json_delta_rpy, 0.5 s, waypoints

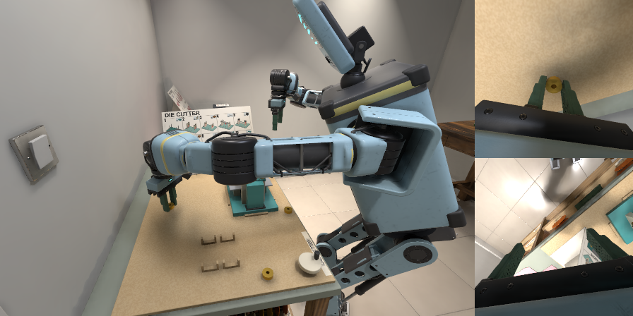R 383 -202 1041, 0 0 -100, 0 100 0, 110. L 637 329 890, 0 0 -100, 10 100 0, 27. Base. Camera 188 816 1359, 33 -84 -43, -93 -36 -3

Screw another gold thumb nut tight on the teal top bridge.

{"right": {"position": {"x": -0.3, "y": -0.1, "z": 0.1}}, "left": {"position": {"x": -35.4, "y": -60.3, "z": 94.0}, "rotation": {"roll": 0.1, "pitch": 0.3, "yaw": 33.9}, "grip": 0.12}, "base": {"forward": 0.0, "left": -0.2, "turn_left": 0.0}}
